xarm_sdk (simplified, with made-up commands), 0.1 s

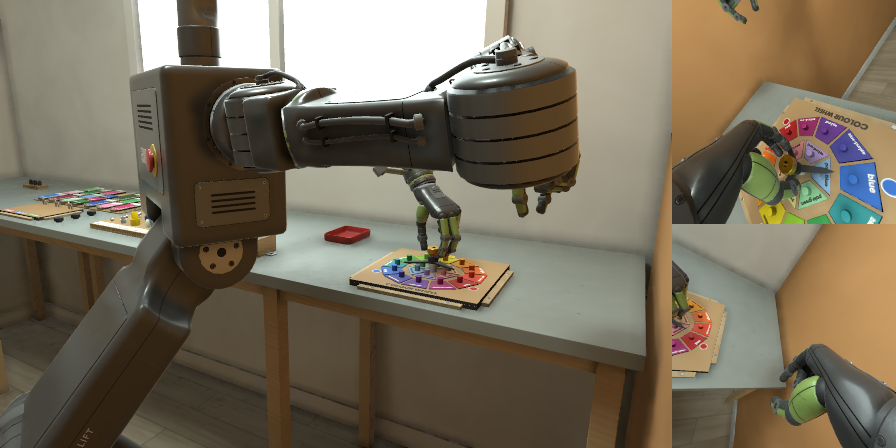R 426 -309 222, 1 0 -100, 100 0 1, 13, tips 15 27 124, 15 67 125, 7 44 74, -10 40 66, -22 39 60. L 506 -2 68, 0 0 -100, -9 100 0, 42, tips 15 -19 125, 24 -75 125, 6 -75 126, -10 -40 66, -21 -39 59. Base. Camera -198 -805 372, 48 84 -23, 87 -50 0
right.set_servo_cartesian([426.5, -309.2, 221.6, 179.5, 0.1, 90.2])
right.set_gripper_position(116)
right.move_thumb(15.1, 27.1, 124.1)
right.move_index(15.4, 66.7, 125.5)
right.move_middle(6.7, 43.9, 74.2)
right.move_ring(-9.8, 40.4, 65.7)
right.move_little(-21.7, 38.5, 59.6)
left.set_servo_cartesian([506.0, -1.6, 67.8, 179.8, 0.1, -174.7])
left.set_gripper_position(368)
left.move_thumb(15.3, -18.5, 124.7)
left.move_index(23.7, -75.2, 125.5)
left.move_middle(6.2, -75.0, 125.7)
left.move_ring(-9.7, -40.2, 66.3)
left.move_little(-21.3, -39.2, 59.5)
base.move(0.0, 0.0, 0.0)

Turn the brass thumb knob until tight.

right.set_servo_cartesian([426.5, -309.7, 221.2, 179.6, 0.1, 90.2])
right.set_gripper_position(114)
right.move_thumb(15.2, 27.0, 124.1)
right.move_index(15.2, 66.3, 125.1)
right.move_middle(6.6, 44.0, 74.3)
right.move_ring(-9.8, 40.4, 65.5)
right.move_little(-21.3, 38.4, 59.1)
left.set_servo_cartesian([505.5, -2.1, 68.0, 179.7, 0.1, -154.2])
left.set_gripper_position(366)
left.move_thumb(15.5, -18.6, 124.4)
left.move_middle(6.2, -75.5, 125.6)
left.move_little(-21.5, -39.3, 59.0)
base.move(0.1, -0.1, 0.0)
